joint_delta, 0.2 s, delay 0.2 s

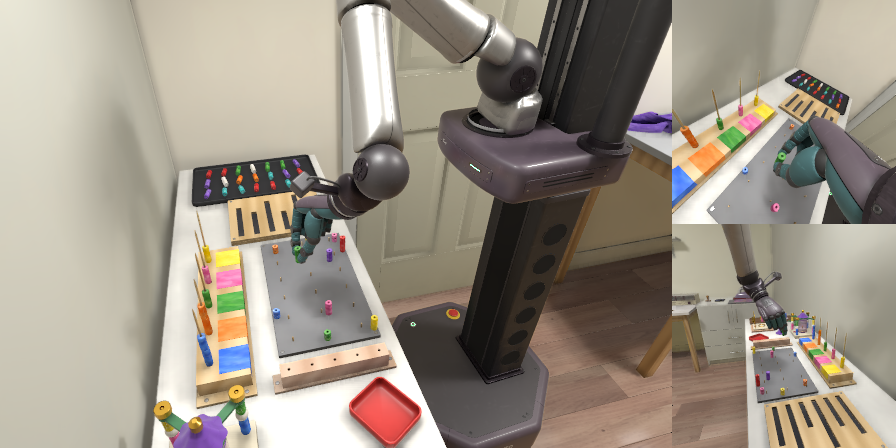R joints 7 56 51 109 89 -80 -3, 509 123 128, 33 7 -94, 20 -98 0, 0, tips 15 36 125, 16 58 126, 7 44 65, -10 41 57, -22 41 52. Torso joints 755. Base. Camera 614 699 611, -23 -78 -59, -96 29 -1

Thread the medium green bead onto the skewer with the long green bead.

R520504494329517516317499t501510497i501490497m500500500r500499500l500500500 B500500500
